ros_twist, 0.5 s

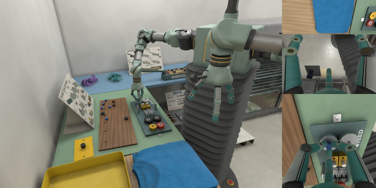R 203 -506 58, 0 1 -100, -42 91 1, 13, tips 0 -14 146, 11 8 146, -13 8 146. L 436 122 360, 0 0 -100, 0 -100 0, 142, tips 0 82 147, 71 -41 147, -71 -41 147. Base. Camera 971 299 674, -63 -63 -46, -69 72 -4

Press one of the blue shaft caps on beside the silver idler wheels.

right_twist: {linear: {x: 0.000, y: 0.001, z: -0.015}, angular: {x: 0.00, y: 0.00, z: 0.00}}
right_gripper: {position: 0.000}
right_thumb: {thumb_x: 0.000, thumb_y: 0.024, thumb_z: -0.017}
right_index: {index_x: -0.026, index_y: -0.015, index_z: -0.025}
right_middle: {middle_x: 0.026, middle_y: -0.015, middle_z: -0.023}
left_twist: {linear: {x: -0.001, y: 0.001, z: 0.000}, angular: {x: 0.00, y: 0.00, z: 0.00}}
left_gripper: {position: 0.142}
left_thumb: {thumb_x: 0.000, thumb_y: 0.000, thumb_z: 0.000}
left_index: {index_x: 0.000, index_y: 0.000, index_z: 0.000}
left_middle: {middle_x: 0.000, middle_y: 0.000, middle_z: 0.000}
cmd_vel: {linear: {x: 0.000, y: 0.000}, angular: {z: 0.000}}
